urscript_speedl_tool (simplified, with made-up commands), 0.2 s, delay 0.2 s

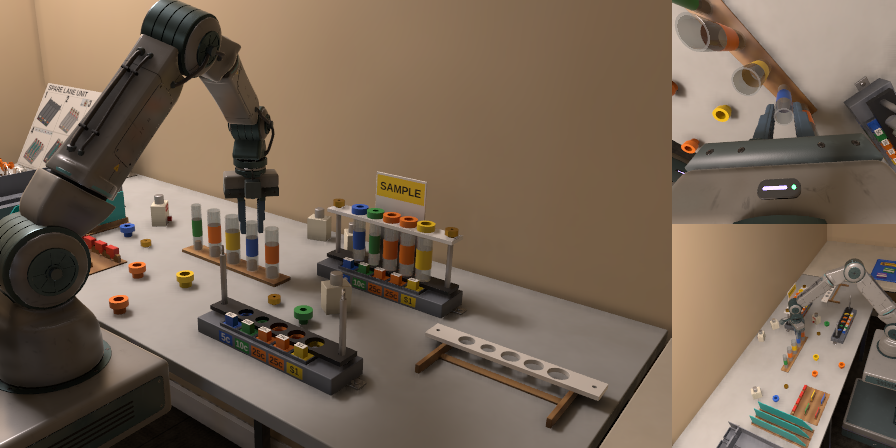R -172 476 1315, -1 100 0, 97 1 24, 25. Base. Camera 582, 1 33 94, 100 -2 0

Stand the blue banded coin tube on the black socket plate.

speedl(in_tool([-0.006, -0.001, -0.209, 0.00, 0.00, -0.02]), a=5)
rq_move(207)
set_base([0.000, 0.000, 0.00])
